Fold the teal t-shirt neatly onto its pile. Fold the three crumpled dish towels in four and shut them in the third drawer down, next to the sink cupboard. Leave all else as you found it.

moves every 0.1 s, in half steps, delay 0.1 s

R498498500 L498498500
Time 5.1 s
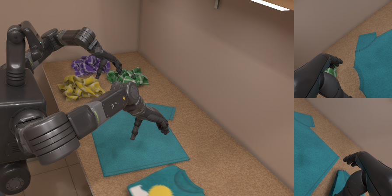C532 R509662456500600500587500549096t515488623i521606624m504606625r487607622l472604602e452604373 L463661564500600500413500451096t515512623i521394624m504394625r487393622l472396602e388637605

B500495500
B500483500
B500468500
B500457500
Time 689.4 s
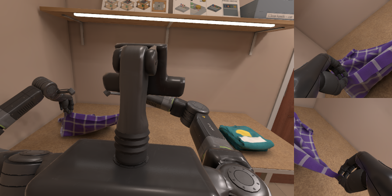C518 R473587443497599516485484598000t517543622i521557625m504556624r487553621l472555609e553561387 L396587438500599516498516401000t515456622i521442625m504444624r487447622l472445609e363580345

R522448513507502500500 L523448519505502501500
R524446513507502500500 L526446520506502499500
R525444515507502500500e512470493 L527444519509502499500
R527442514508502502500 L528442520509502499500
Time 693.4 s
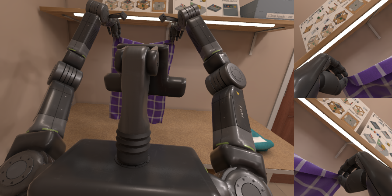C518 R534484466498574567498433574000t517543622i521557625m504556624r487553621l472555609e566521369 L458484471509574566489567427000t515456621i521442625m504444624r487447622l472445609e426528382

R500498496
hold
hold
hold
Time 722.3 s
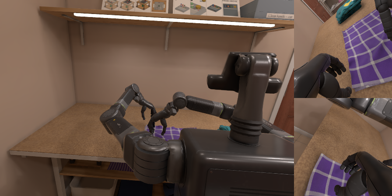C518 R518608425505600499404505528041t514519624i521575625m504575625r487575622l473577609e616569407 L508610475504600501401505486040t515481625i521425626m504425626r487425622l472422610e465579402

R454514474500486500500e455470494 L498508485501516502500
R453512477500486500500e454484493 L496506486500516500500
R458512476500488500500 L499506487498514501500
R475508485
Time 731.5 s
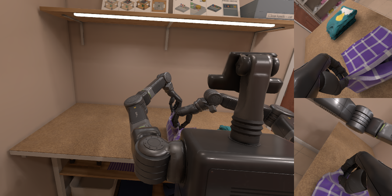C518 R547592414482598503403482515000t516544621i520557625m504556624r487553622l472556610e653565399 L550592468487599500401487502000t516459623i521443625m504444625r488449622l473447610e490565412

R551516495500500504500 L552514494500500504500
R551520495500500504500 L551520495
R550522494499500503500 L549522496501500502500
R546524496499500503500e545520466 L546524496501500502500
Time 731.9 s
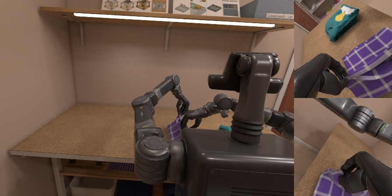C518 R558596413479598503403478514000t516544621i520557625m504556624r487553622l472556610e664570393 L561596467485599501401485502000t516459623i521443625m504444625r488449622l473447610e498566413

R542524496500500504500 L544522495499500503500
R537522496 L537522496500500504500
R535522496499500503500 L535522496
R530522496500500504500 L530522496501500502500
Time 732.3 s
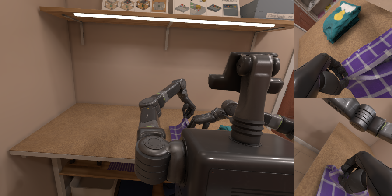C518 R568602413476597503404476514000t516544621i520557625m504556624r487553622l472556610e673575385 L571601467482598500402482502000t516459623i521443625m504444625r488449622l473447610e507567413

R528524497 L527522495501500502500
R527524498501500502500 L526522496502500503500
R524522497501500502500 L523524496
R521522497501500502500 L521524497499500503500
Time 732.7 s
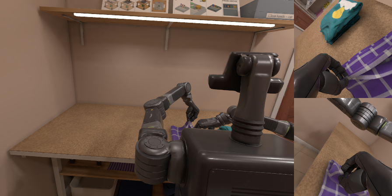C518 R574607412474596504405473514000t516544621i520557625m504556624r487553622l472556610e679579379 L577607466480598501402480502000t516459623i521443625m504444625r488449622l473447610e513569413

R520524495499500503500 L520524498499500503500
R519524496499500503500 L519522496e525494499
R515520498501500502500 L516520495501500502500e518490499
R508510498 L508508498
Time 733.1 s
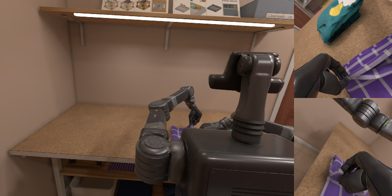C518 R579612412472596504405471514000t516544621i520557625m504556624r487553622l472556610e683582373 L582613466478598500403478502000t516459623i521443625m504444625r488449622l473447610e518570412

R501504497
hold
hold
hold
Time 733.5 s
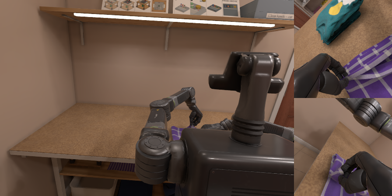C518 R579614412471596504405471514000t516544621i520557625m504556624r487553622l472556610e684583372 L583613466478597501403478502000t516459623i521443626m504444625r488449622l473447610e519569412

Li499510496
R496496498 L496498498
hold
R496498498
hold
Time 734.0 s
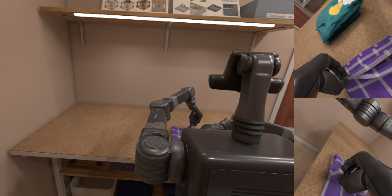C518 R579614412471596504405471514000t516544621i520557625m504556624r487553622l472556610e683583372 L582613466478597501403478502000t516459623i520443625m504444625r488449622l473447610e519569412

L498498497
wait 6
R502500496 L501500497
R507504496501500502500 L505504497
R511508498 L511508496e519494500
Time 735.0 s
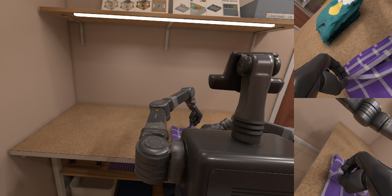C518 R579614412471596504405471514000t516544621i520557625m504556624r487553622l472556610e684583372 L582614466478597501403478502000t516459623i520443625m504444625r488449622l473447610e519570412

R513510499 L512508497501500502500e521492497
R515510498 L512508497
R514510496 L514510496
R514510496499500503500 L512510497
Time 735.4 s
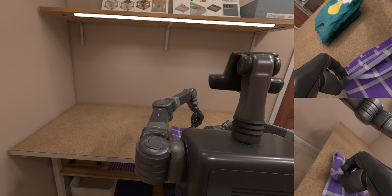C518 R583616412471595505406470514000t516544621i520557625m504556624r487553622l472556610e685584369 L586616466477597501403477502000t516459623i520443625m504444625r488449622l473447610e522569412

R514508496 L512508497499500503500
R511506496 L510506497
R508506498 L509504495
R503502498 L502502496
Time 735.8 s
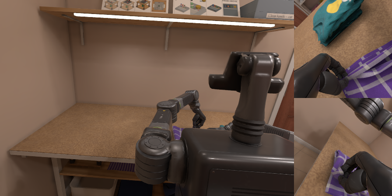C518 R586618411469595504406469514000t516544621i520557625m504556624r487553622l472556610e687585366 L589618466475597500403475502000t516459623i520443625m504444625r488449622l473447610e527570410

L499500498
hold
hold
hold
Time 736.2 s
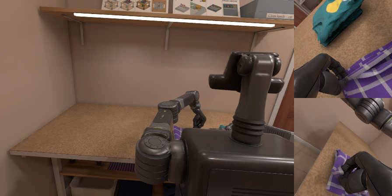C518 R587619411469595504406469514000t516544621i520557625m504556624r487553622l472556610e688585365 L589619466476597500403475502000t516459623i520443625m504444625r488449622l473447610e528570410

R502500499500500496500t501507498 L502498496500500496500
R503502498499500491500t501506499i500493498 L507500496500500493500t500493497i500507497m500502499r500498500l499498500
R505502497499500491500t500502500i500495499m501500500r500502500l500501500 L507502496500500493500t499501500i500501499m500498500r500493500l500495500
R505502497499500491500t500494502i500500499m500503501r500506500l500505500 L507502496500500493500t499507502i501497500m500497501r500493500l501494500
R506502499499500491500t499487502i500506500m500507501r500511500l500508500 L508502498499500491500t499512502i500493501m500493501r500489500l500494499
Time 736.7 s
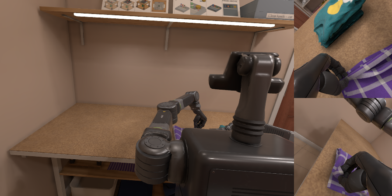C518 R588620411474596504405473514000t516544622i521558625m504557624r487553622l473556610e687585366 L591620466479598500402479502001t516459623i521443625m504443625r488447622l472445609e527571410

R506502499498500489500t500490502i500504500m500503501r500506500e498486508 L508502498499500491500t499508501i500495500m500496500r500495500l500494500
R506500499498500489500t500490501i500507501m500505500r500507500l500507500 L507502496500500493500t500507500i500494500m500494500r500493500l500493500
R506498499498500489500t500496500i500503500m500502500r500503500l500504500 L505500497502500492500t500501500i500499500m500499500r500498500l500495500
R505500497498500489500t500495500i500504500m500505500r500505500l500505500 L505498497501500490500t500504500i500496500m500496500r500495500l499493500
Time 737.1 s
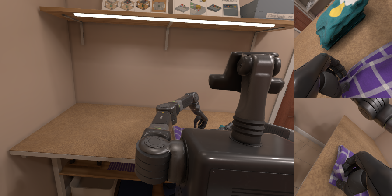C518 R590621411481598503403481514015t515532624i521562625m504562625r487563622l473564610e687582367 L593621465485599500401485502018t515470624i521437625m504437625r488437622l473437609e526573411

R506498499499500491500t500498500m500503500r500502500l500502500 L507498496499500491500t500502500i500498500m500498500r500497500l499496500e498500501
R508498498498500489500t500496500i500504500m500504500r500503500l500504500 L510500497499500491500t500505500i500495500m500495500r500495500l500495500
R508500498498500489500r500503500 L508498498500500493500t500502500i500498500m500498500r500498500l500498500
R506500499498500489500t500496500i500503500m500503500r500503500l500503500 L505500497500500493500t500505500i500496500m500496500r500496500l500496500
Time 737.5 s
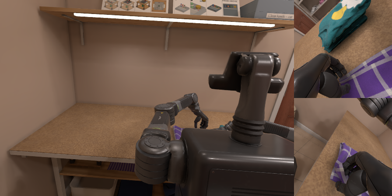C518 R592621411487599502402487515023t515528624i521566625m504566625r487567622l473568610e687581368 L595621465491600500400491502024t515473624i521434625m504434625r488433622l472431609e525574411

R506498499500500488500i500502500m500503500r500503500l500503500 L505498497499500491500t500502500i500498500m500498500r500498500l500498500
R508498498500500488500m500502500 L508498498499500491500t500503500i500497500m500497500r500497500l500497500
R510498497498500489500t500499500i500501500 L510498497501500490500t500502500m500498500
R510498497498500489500 L511498496500500488500e494502501
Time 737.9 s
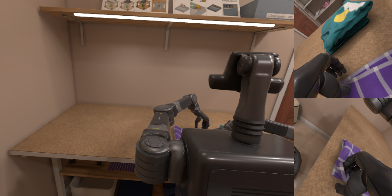C518 R594621411496600501401496515031t515524624i521570625m504570625r487571622l473573610e686579370 L598621465497600500400497502032t515477624i521429625m504429625r488428622l472427609e524575411

R511498498498500489500t500499500i500501500m500501500r500501500 L510498497500500488500i500499500m500499500l500499500e496498500
R511498498498500489500 L510496497501500490500
R511496498499500491500t500498500i500501500m500501500r500501500l500501500 L510498497500500488500t500501500i500499500m500499500r500499499l500499500
R510498497498500489500 L510498497498500489500
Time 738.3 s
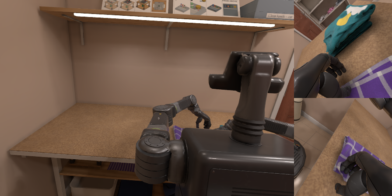C518 R597621411504600499401504515033t515523624i521571625m504571625r487572622l473573610e685578371 L601621465505600500400505503036t515478624i521428625m504428625r488427622l472425609e522576411

R511496498498500489500 L511496498499500491500r500499500
R510484497 L510486497500500493500e503490501
R508470498 L509474495
R505466497502502503500 L505466497501496502500
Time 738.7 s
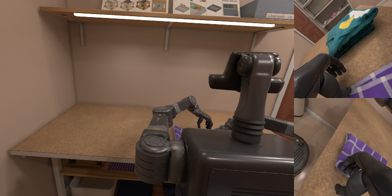C518 R600620411510599498402510515035t515522624i521571625m504572625r487572622l473574610e685576371 L604620465512599500401512503037t514479624i521427625m504427625r488426622l472424609e522576411

R502470496501506506500 L500468496500492504500
R500472496501508509500 L497470495500492504500
R497474495502508508500 L492472495500492504500
R498476492502508508500 L489474493500490504500
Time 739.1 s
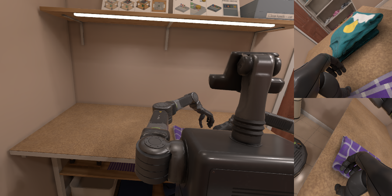C518 R601614410506600499402506518035t515522624i521571625m504572625r487572622l473574610e687574369 L605614464510600500401510498037t514479624i521427625m504427625r488426622l472424609e522572412

R498480492501508509500 L486476492500490504500
R497486495 L491486493499494503500
R498494497 L496492498
hold
